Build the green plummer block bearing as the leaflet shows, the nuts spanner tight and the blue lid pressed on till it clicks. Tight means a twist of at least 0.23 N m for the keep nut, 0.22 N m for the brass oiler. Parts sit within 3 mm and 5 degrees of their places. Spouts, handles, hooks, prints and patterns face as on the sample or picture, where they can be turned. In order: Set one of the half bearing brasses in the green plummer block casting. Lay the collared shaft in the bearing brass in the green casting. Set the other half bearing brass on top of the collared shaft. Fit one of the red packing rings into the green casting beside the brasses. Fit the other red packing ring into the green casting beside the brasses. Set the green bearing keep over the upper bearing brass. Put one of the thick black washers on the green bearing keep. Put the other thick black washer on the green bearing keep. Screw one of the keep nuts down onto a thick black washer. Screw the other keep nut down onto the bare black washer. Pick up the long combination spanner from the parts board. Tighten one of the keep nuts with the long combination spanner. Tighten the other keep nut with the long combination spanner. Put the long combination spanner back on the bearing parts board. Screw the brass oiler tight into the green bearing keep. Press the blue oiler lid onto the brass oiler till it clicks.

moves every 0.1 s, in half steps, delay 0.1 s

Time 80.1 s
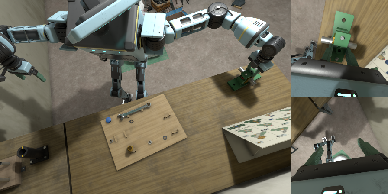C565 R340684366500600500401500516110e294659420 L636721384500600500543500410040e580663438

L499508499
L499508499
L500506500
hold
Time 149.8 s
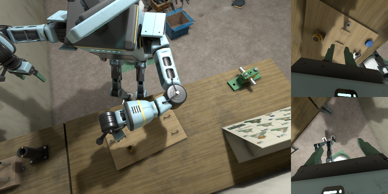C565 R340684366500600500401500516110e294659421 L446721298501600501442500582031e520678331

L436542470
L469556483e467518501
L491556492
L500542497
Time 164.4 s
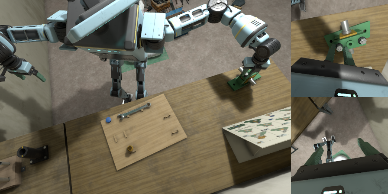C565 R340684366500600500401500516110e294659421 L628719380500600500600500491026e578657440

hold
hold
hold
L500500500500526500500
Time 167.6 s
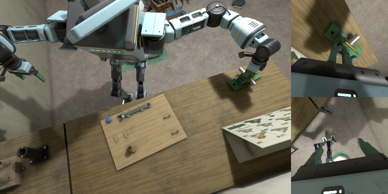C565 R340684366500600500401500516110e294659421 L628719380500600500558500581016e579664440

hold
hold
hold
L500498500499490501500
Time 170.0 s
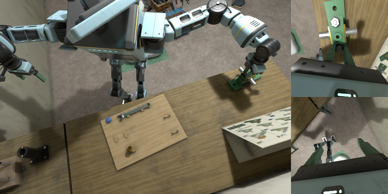C565 R340684366500600500401500516110e294659421 L628719380500600500519500402026e578659440

L500500500500384500500
L500498500501384501500
L500498500500384500500e500494497
L500500500500392500500
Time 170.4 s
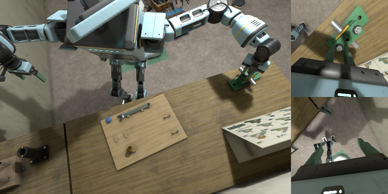C565 R340684366500600500401500516110e294658421 L628719380500600500588500452026e578657439

L500500500500434500500
L500500500500476500500
hold
L500500500
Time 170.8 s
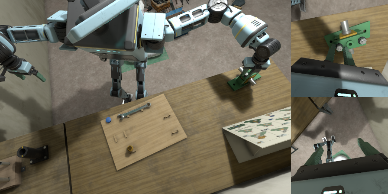C565 R340684366500600500401500516110e294659421 L628719380500600500600500492026e578656439

L500500500500502500484
hold
hold
hold
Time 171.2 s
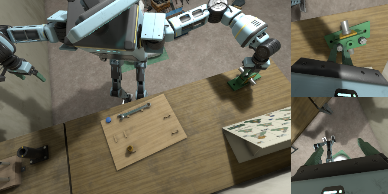C565 R340684366500600500401500516110e294659421 L628719380500600500600500491016e578656439

L500500500500508500500
L500500500500548500493
L500500500499592499500
L500500500499612499500e502514504
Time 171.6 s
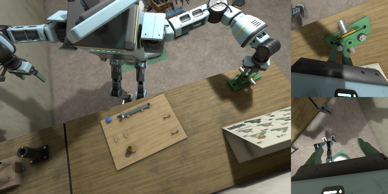C565 R340684366500600500401500516110e294659421 L628719380500600500594500466016e578656439

L501500499500614500500
L501500499500614500500
L503500500499614499500
L503500500499616499500e500512503
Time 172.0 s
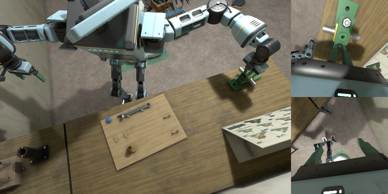C565 R339684366500600500401500516110e294659421 L628719380500600500535500407016e578658440

L503500500499616499500
L501500499499614499500
L503500497499616499500
L503500497499616499500e500512503
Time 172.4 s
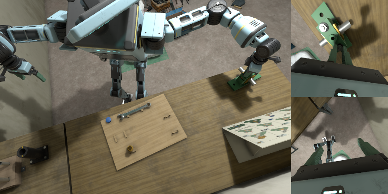C565 R340684366500600500401500516110e294659421 L628719380499600500451500413016e579660440

L503500497499616499500
L503500497499616499500
L503500497499616499500
L501500496499616499500e500508500
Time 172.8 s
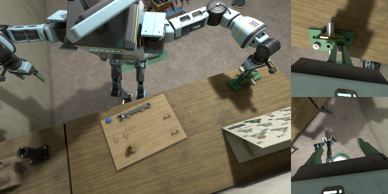C565 R339684366500600500401500516110e294658421 L628719380499600500402500481016e579662440

L501500496499616499500
L500500497499616499500
L500500497499614499500
L500500497499616499500e500510503
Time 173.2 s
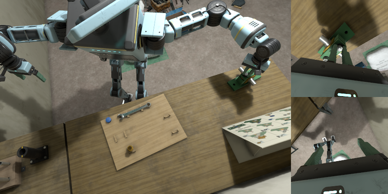C565 R340684366500600500401500516110e294659421 L628719380500600500423500563016e579662440

L500500497499616499500
L500500497500616500500
L499500499500616500500
L499500499499616499500e499508504
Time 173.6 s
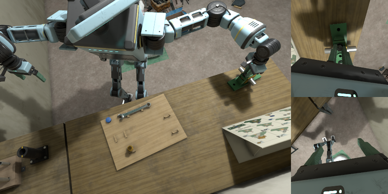C565 R340684366500600500401500516110e294659421 L628719380500600500498500600016e579663440

L499500499500608500500
L499500499500568500500
L499500499499524501500
hold
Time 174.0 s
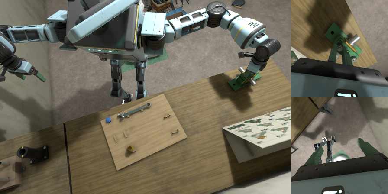C565 R340684366500600500401500516110e294659421 L628719380500600500557500582016e579664440

hold
L500500500500500500510
hold
hold
hold
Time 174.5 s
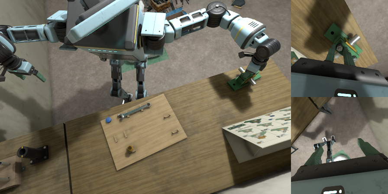C565 R340684366500600500401500516110e294659421 L628719380500600500558500582026e579664440

L500500500500492500500
L500500500500452500500
L500500500500408500500
L500500500499388501500e500500500
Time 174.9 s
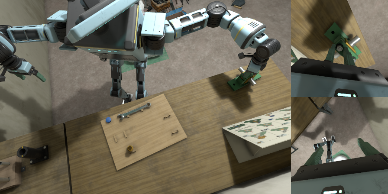C565 R340684366500600500401500516110e294659421 L628719380500600500545500590026e579664440

L500500500499384501500
L500500500500384500500
L499500501500386500500e501498499
L499500501500386500500
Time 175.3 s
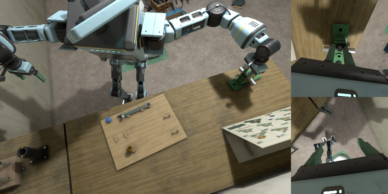C565 R340684366500600500401500516110e294659421 L628719380500600500461500592026e579663440

L500500500501386501500
L500500500501384501500e500500500
L500500500500384500500
L500500500499382501500
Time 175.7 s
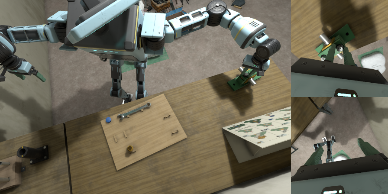C565 R340684366500600500401500516110e294659421 L628719380500600500405500531026e579662440

L500500500499384501500
L500498500500384500500e499498501
L500498500500386500500
L500500500500384500500
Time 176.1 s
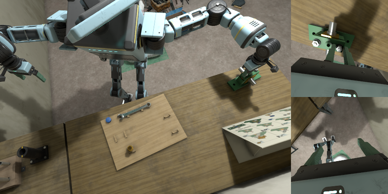C565 R340684366500600500401500516110e294659421 L628719380500600500416500446026e579661440

L500500500500384500500
L500500500499384501500e501498499
L500500500499384501500
L500500500500384500500
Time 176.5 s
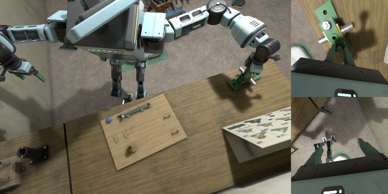C565 R339684366500600500401500516110e294659421 L628719380500600500487500401026e579660440

L500500500500384500500
L500500500499384501500e501494496
L500498500499384501500
L500498500500386500500e500496500
